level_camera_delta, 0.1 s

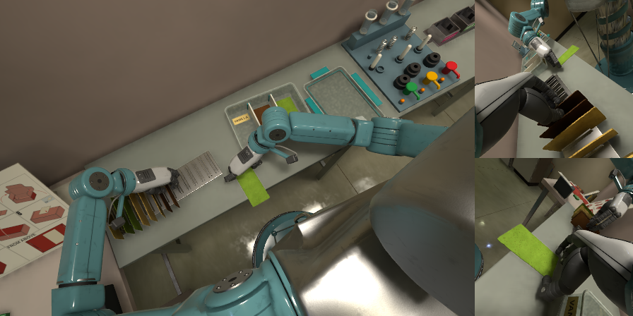R -20 785 227, 0 100 0, -87 0 -49, 35, tips 16 12 111, 15 82 112, 6 44 74. L -234 725 170, 1 100 0, -86 1 -51, 13, tips 15 -33 124, 21 -61 125, 4 -61 125. Base. Camera 786, -5 94 33, 100 5 0

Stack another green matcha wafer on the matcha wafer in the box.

R501503501500500500493t501504496i501495496m500500500 L500500500500500500490t500494500i500505500m500505500 B500500500
